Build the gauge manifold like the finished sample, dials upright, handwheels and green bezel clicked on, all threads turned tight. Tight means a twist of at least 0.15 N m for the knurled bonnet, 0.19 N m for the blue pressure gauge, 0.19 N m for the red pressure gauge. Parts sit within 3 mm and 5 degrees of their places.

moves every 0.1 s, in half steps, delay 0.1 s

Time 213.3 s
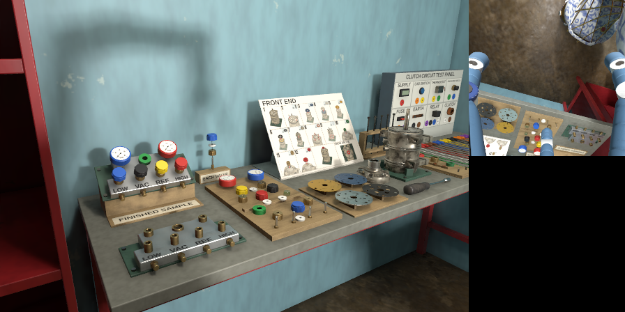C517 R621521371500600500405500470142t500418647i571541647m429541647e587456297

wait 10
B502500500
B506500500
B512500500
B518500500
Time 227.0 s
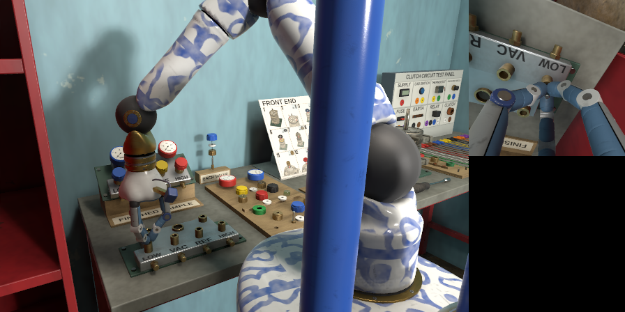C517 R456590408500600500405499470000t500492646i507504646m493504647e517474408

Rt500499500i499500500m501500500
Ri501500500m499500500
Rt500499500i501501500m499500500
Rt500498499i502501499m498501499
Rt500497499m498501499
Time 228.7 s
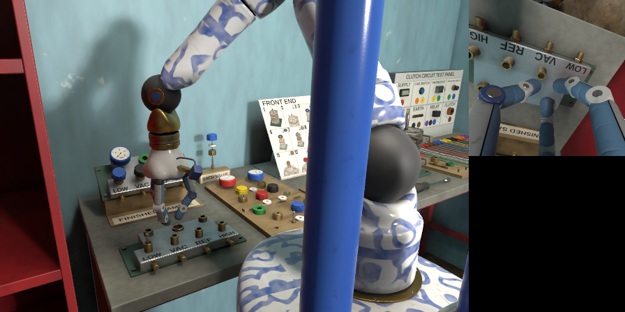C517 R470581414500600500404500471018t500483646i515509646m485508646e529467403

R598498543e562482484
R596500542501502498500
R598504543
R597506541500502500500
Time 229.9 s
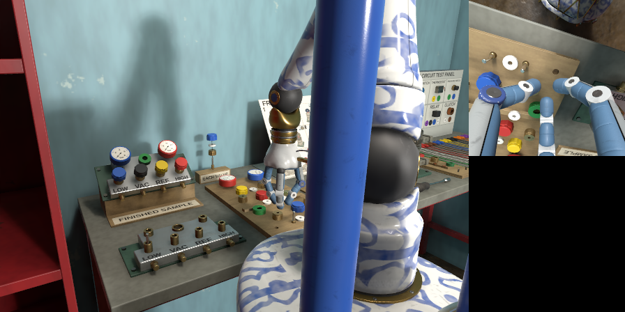C517 R532587441499600500403499474018t500483646i515509646m485508646e560462397

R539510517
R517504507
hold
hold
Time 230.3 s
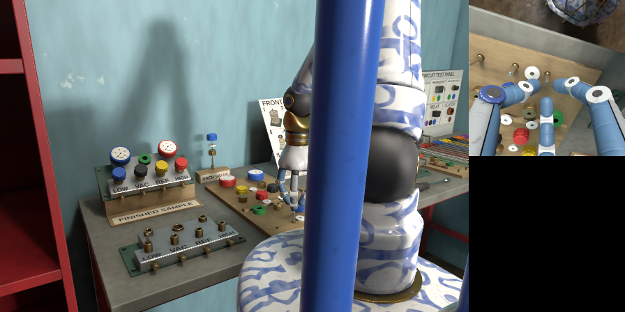C517 R539589444500600500403500475018t500483646i515509646m485508646e564463399

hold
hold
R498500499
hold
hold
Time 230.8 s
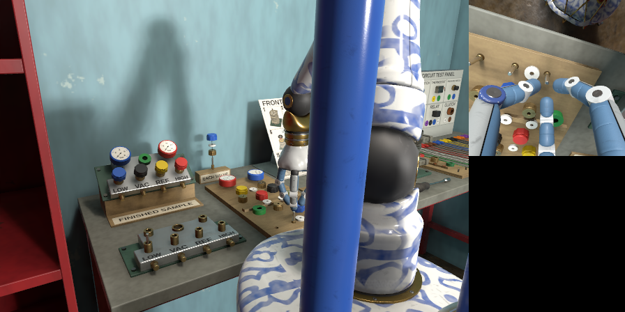C517 R539589444500600500403500475018t500483646i515509646m485508646e564463399

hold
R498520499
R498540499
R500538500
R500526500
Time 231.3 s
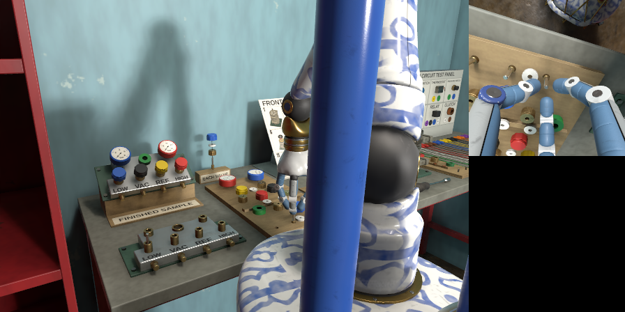C517 R539593444500600500403500475018t500483646i515509646m485508646e564465403

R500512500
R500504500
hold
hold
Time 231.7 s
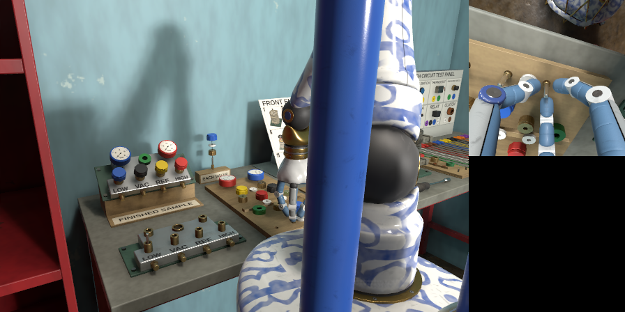C517 R539597444500600500403500475018t500483646i515509646m485508646e564467406

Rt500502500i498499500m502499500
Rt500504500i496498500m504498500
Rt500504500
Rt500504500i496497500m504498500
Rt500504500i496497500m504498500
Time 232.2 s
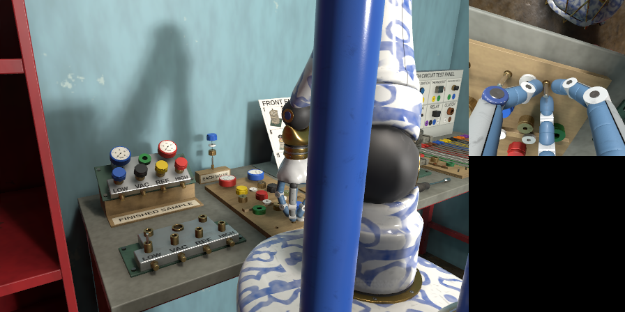C517 R539597444500600500403500475012t500486646i512507647m488507646e564467406

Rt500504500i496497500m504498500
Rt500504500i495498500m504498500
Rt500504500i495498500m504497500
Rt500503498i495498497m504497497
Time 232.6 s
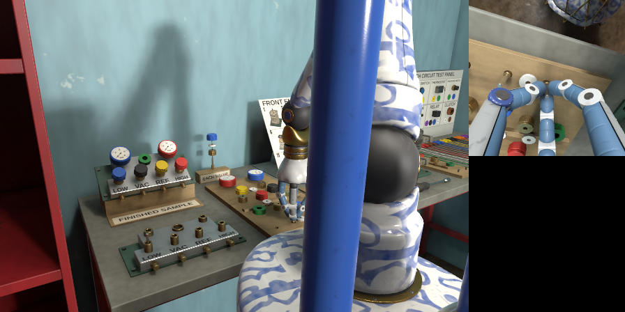C517 R539597444500600500403500475003t500490647i508505647m491505647e564467406

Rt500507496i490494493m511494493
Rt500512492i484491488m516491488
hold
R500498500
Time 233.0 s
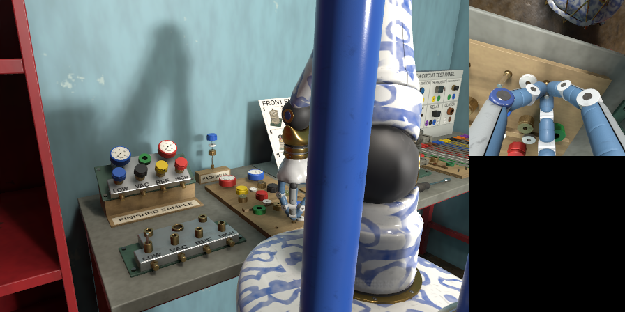C517 R539597444500600500403500475000t500492646i507504646m493504646e564467406

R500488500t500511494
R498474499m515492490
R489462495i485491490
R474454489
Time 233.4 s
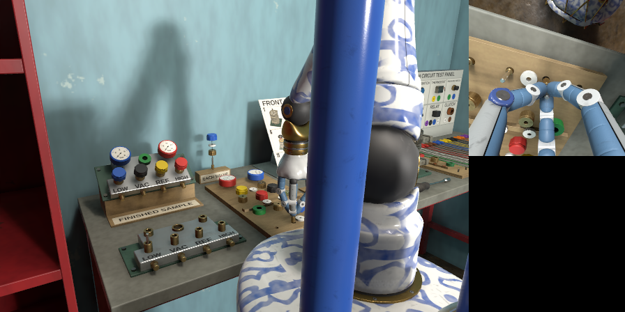C517 R538593444500600500403500475000t500492646i507504646m493504646e564466404

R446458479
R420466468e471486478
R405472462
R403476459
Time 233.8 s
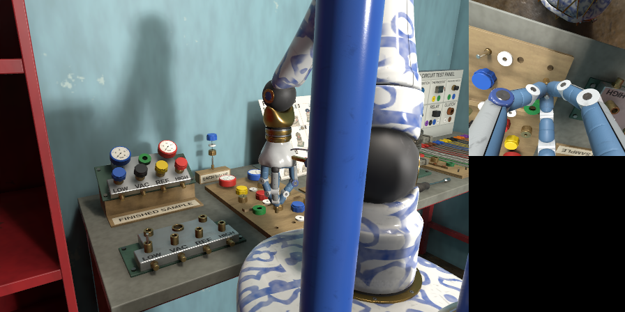C517 R525584438501600500403501475000t500492646i507503646m493504646e559461397

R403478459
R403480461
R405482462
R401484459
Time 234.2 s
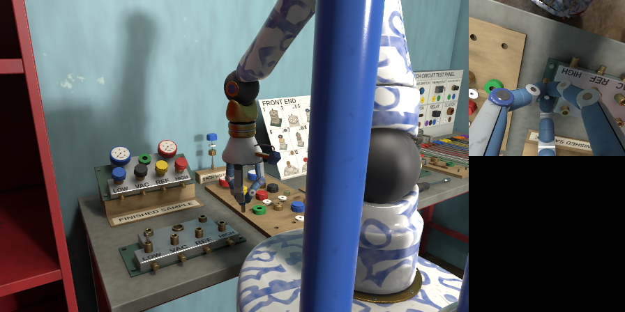C517 R504580429501600501403501475000t500492646i507503646m493504646e550460395

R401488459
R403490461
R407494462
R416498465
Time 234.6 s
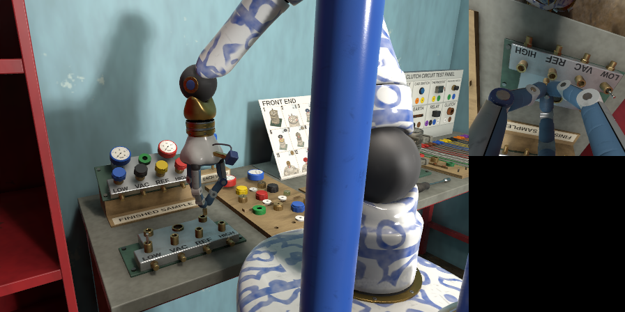C517 R483577421501600500403501475000t500492646i507503646m493504646e541462398

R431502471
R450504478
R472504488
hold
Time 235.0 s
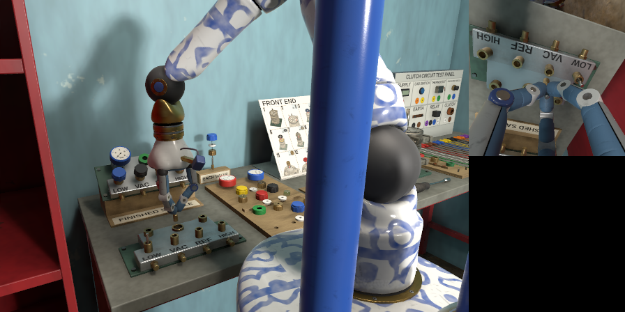C517 R469577415501600500403501475000t500492646i507503646m493504646e532465402

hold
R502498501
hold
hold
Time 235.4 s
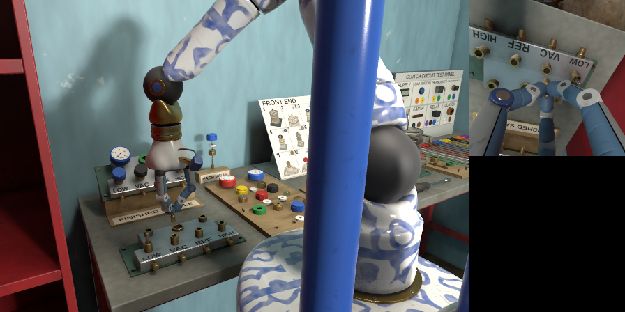C517 R468578415500600500403500475000t500492646i507503646m493504646e532466402

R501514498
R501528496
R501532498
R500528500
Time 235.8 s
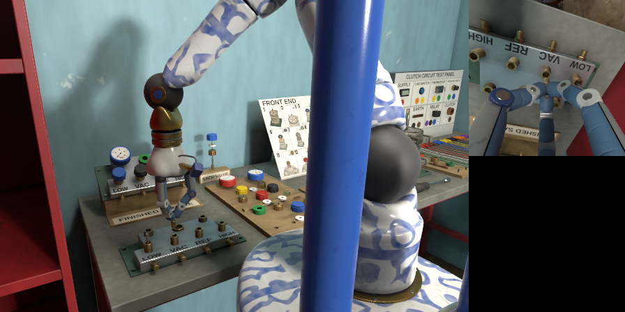C517 R469582414500600500403500475000t500492646i507503646m493504646e530467403

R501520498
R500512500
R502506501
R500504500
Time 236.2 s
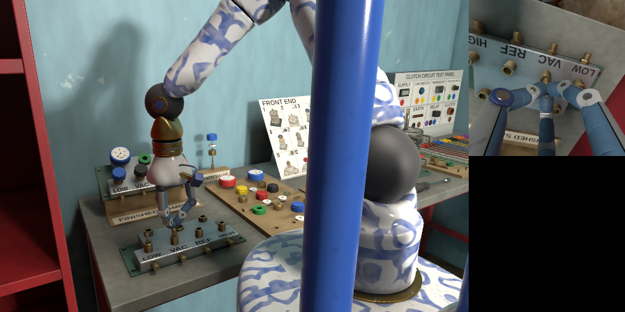C517 R469585414500600500403500475000t500492646i507503646m493504646e528469405

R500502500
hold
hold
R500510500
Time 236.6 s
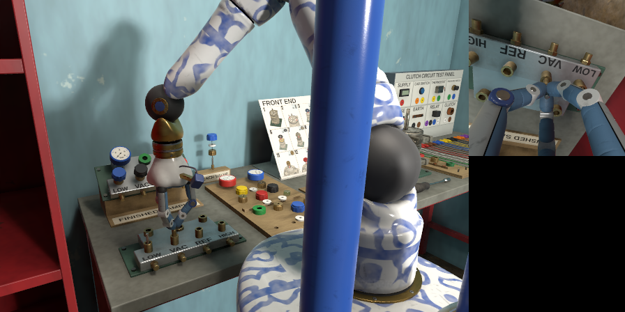C517 R469586414500600500403500475000t500492646i507503646m493504646e528469406

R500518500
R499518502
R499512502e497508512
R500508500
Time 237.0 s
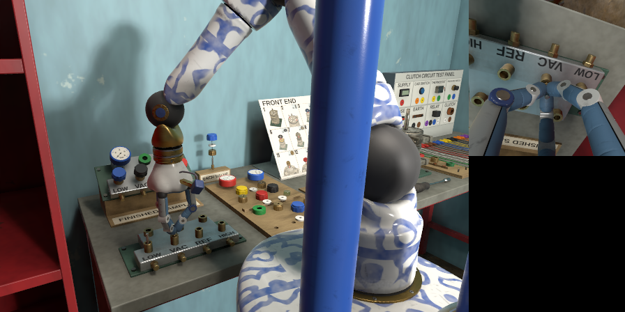C517 R468589415500600500403500475000t500492646i507503646m493504646e527470407

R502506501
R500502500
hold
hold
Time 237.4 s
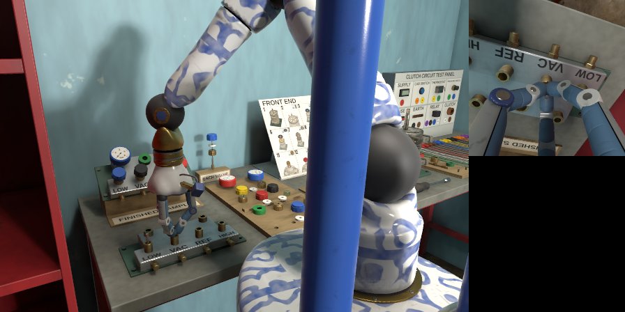C517 R468590415500600500403500475000t500492646i507503646m493504646e526471408

hold
Rt500505497i492496495m508496495
Rt500501500i499500500m501500500
Rt500499500i501500500m499500500
Rt500499500i501500500m499501500
Rt500498499i502501499m498501499
Rt500497499i502501499
Rt500493500i506504500m495503500
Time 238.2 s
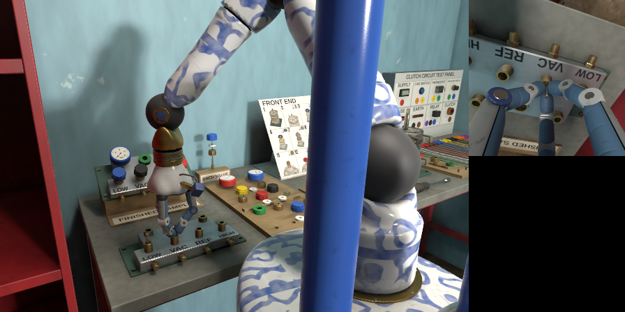C517 R468590415500600500403500475006t500489646i509505646m490505646e526471408

Rt500495501
hold
Rt500499501
R500492500m499501500
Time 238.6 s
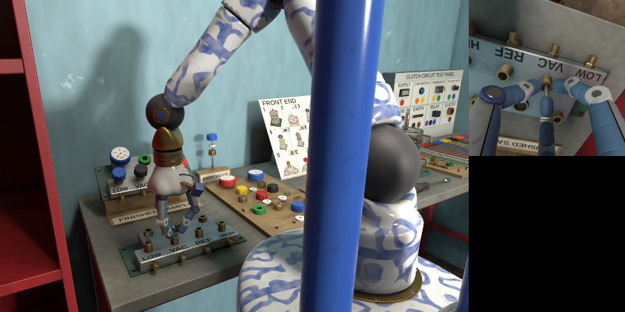C517 R468590415500600500403500475017t500483646i515508646m486508646e526471408

R500480500
R511466505
R528456512
R550454522
